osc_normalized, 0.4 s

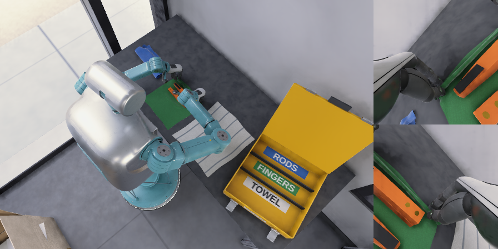R 497 -40 15, 0 0 -100, 100 0 0, 0, tips 15 41 125, 22 50 126, 5 49 125. L 520 160 15, 1 0 -100, -98 22 -1, 0, tips 15 -38 124, 22 -50 125, 3 -45 125. Base. Camera -9 -535 1339, 24 30 -92, 71 -70 -4

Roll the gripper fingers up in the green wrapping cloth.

[-0.007, 0.004, 0.048, -0.002, 0.004, -0.005, 1.00, 0.000, 0.000, 0.000, 0.000, 0.000, 0.000, 0.000, 0.000, 0.000, -0.004, -0.005, 0.045, 0.006, 0.006, 0.000, 1.00, 0.000, 0.000, 0.000, 0.000, 0.000, 0.000, -0.003, 0.007, -0.003, 0.000, 0.000, 0.000]
